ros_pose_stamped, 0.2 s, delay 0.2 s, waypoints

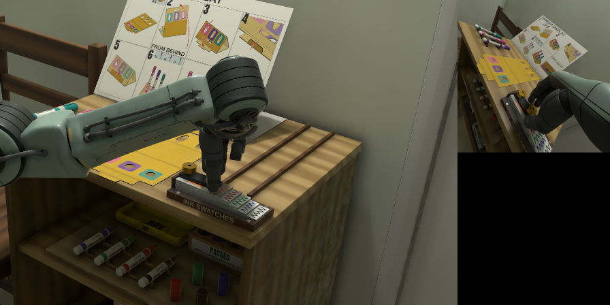R 523 -237 58, 11 11 -99, 68 72 16, 32, tips 19 30 149, 31 81 150, 8 81 150, -13 49 79. Camera -122 -898 537, 65 63 -43, 73 -68 9
pose: {position: {x: 0.5226, y: -0.2366, z: 0.0580}, orientation: {x: 0.370, y: 0.926, z: 0.072, w: 0.030}}
gripper: {position: 0.0319}
thumb: {thumb_x: 0.0193, thumb_y: 0.0304, thumb_z: 0.1486}
index: {index_x: 0.0310, index_y: 0.0815, index_z: 0.1498}
middle: {middle_x: 0.0083, middle_y: 0.0813, middle_z: 0.1500}
ring: {ring_x: -0.0133, ring_y: 0.0488, ring_z: 0.0792}

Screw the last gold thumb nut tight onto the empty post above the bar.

pose: {position: {x: 0.5223, y: -0.2374, z: 0.0576}, orientation: {x: 0.373, y: 0.925, z: 0.072, w: 0.033}}
gripper: {position: 0.0211}
thumb: {thumb_x: 0.0193, thumb_y: 0.0313, thumb_z: 0.1486}
index: {index_x: 0.0310, index_y: 0.0728, index_z: 0.1498}
middle: {middle_x: 0.0083, middle_y: 0.0726, middle_z: 0.1500}
ring: {ring_x: -0.0132, ring_y: 0.0488, ring_z: 0.0784}
